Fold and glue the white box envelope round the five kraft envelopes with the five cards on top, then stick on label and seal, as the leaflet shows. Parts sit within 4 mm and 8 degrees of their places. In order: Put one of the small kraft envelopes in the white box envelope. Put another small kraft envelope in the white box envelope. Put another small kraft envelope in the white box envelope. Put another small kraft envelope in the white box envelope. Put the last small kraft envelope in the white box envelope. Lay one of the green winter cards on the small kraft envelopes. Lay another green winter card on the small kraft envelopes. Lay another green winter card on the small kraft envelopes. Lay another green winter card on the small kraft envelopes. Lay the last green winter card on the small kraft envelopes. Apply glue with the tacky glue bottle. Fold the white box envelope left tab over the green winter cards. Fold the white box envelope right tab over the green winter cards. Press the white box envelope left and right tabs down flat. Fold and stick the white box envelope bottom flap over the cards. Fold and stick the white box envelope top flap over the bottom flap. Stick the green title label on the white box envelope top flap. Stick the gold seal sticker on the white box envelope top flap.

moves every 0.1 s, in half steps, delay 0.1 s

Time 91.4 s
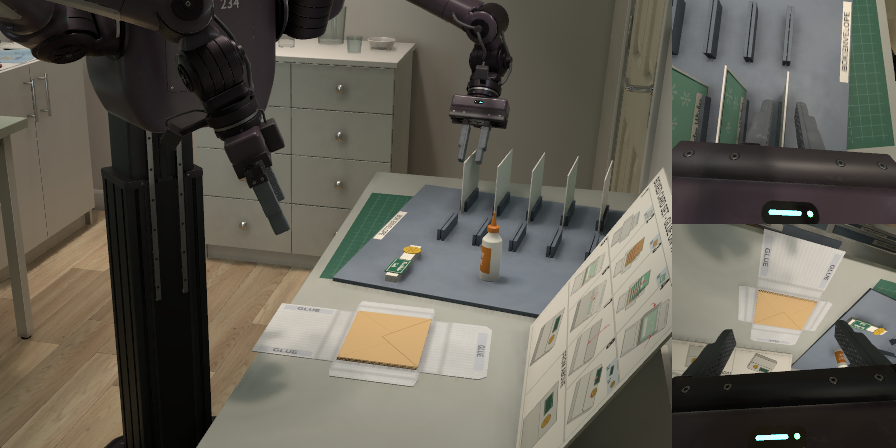C521 R484603525539592504489500599110e385517514 L569625664479583448407500537020e516534718

hold
hold
L497494500
L497476500e496502501
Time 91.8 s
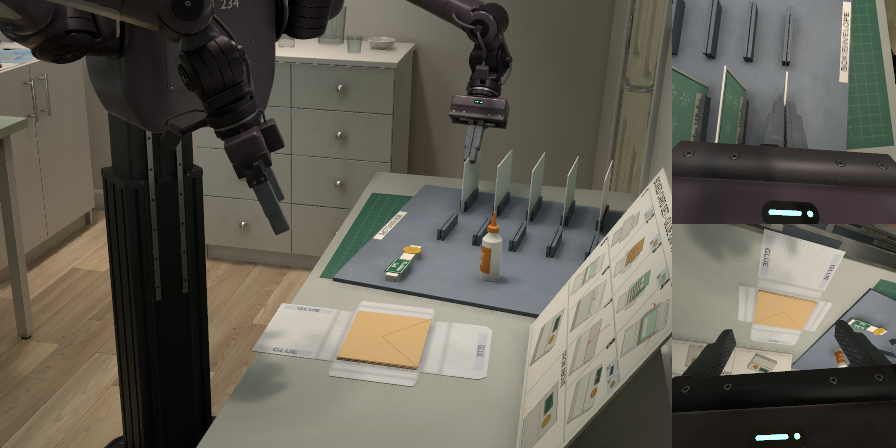C521 R484603526539592504489500599110e385517514 L569625664479583448407500537001e516534718

L497458497500500500500e491494503
L489452480501498504500e497480497
L482456457501496510500e504484496
L471466428502494517500
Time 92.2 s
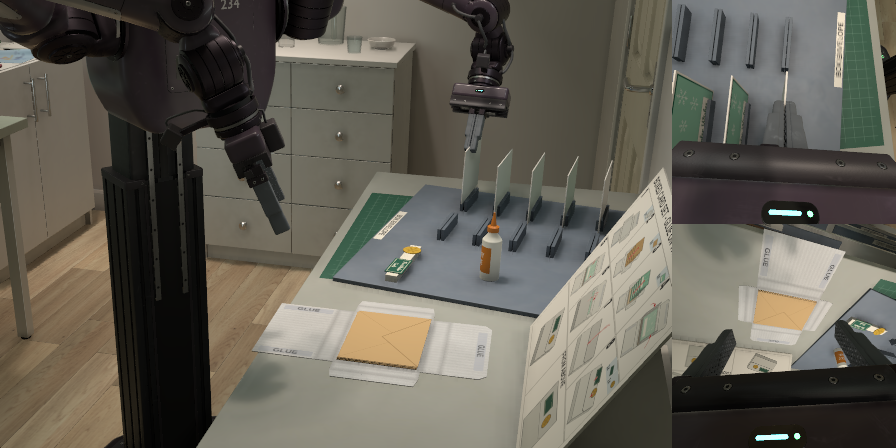C521 R484603526539592504489500599110e385517514 L568618662478583448407498537001e514532718

L465478410503494521500
L463482401505492523500
L461484400505492523500
L458486399505494523500
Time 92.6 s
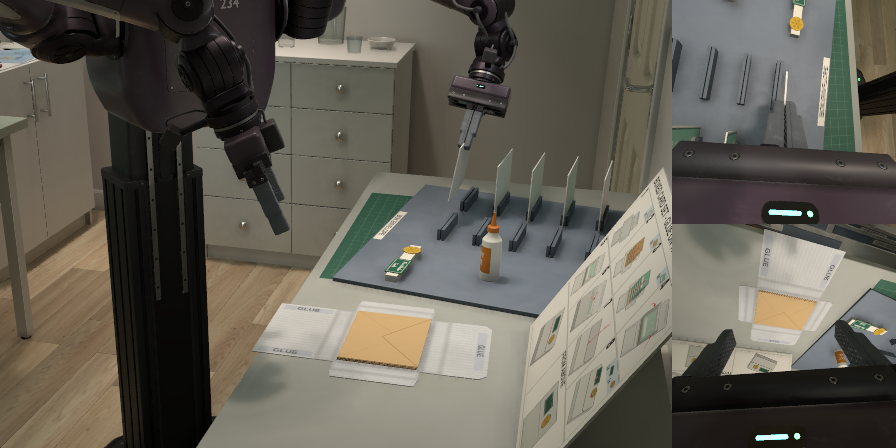C521 R484603525539592504489500599110e385517514 L562612644468580449407483532001e520534716

L458490399505494523500
L461494400506492524500e561536463
L461498400508492523500
L461502400508494523500
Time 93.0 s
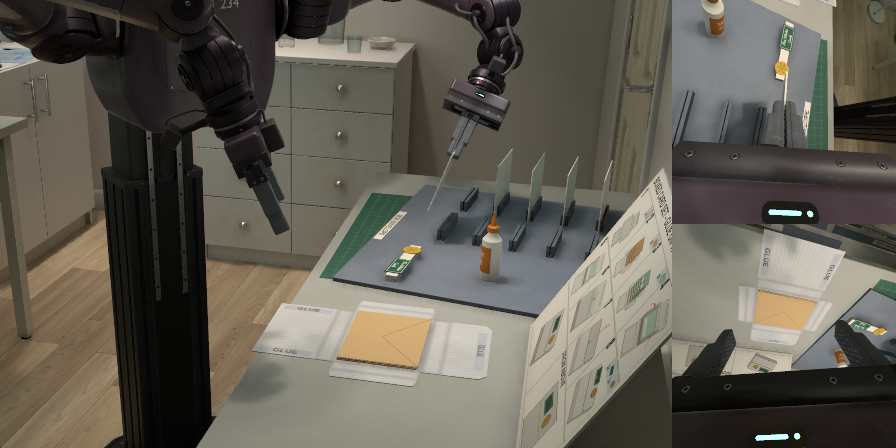C521 R484603525539592504489500599110e385517514 L554610621457576451410465526001e532541709

L460506401508494523500
L461510402506494519500
L463514401505496512500
L463514401504496507500
